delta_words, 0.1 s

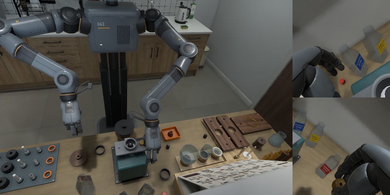R -249 621 446, -1 100 0, 26 1 -97, 16, tips 17 29 123, 25 61 124, 6 63 124, -14 43 56. L 64 702 391, -7 100 -2, -26 0 96, 66, tips 13 -7 123, 27 -90 125, 6 -90 125, -13 -40 66. Base. Camera 915, 6 68 73, 100 -8 0

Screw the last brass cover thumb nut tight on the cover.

R left 1 up 1 tipaway 0 close 15t501513496i500495498m500494497r500500500 L left 11 near 4 tipaway 0 close 1t505499501i500500500m500500500r500500500 B500500500
